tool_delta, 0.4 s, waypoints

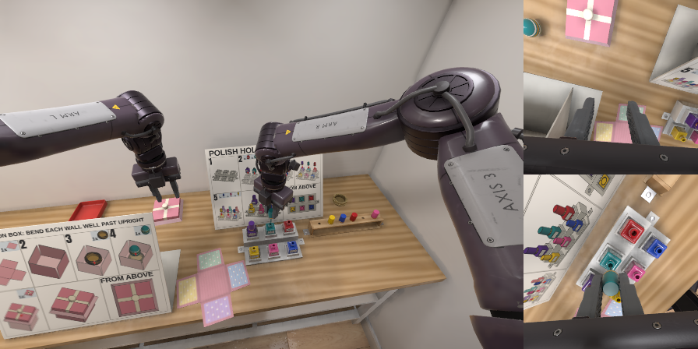R 32 546 419, 0 100 -1, 74 0 -68, 20. L -282 485 434, 0 100 0, 95 0 31, 40. Base. Camera 699, 0 68 74, 100 0 0

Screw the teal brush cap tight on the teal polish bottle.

R499499503500500493480 L500501500500500500500 B500500500
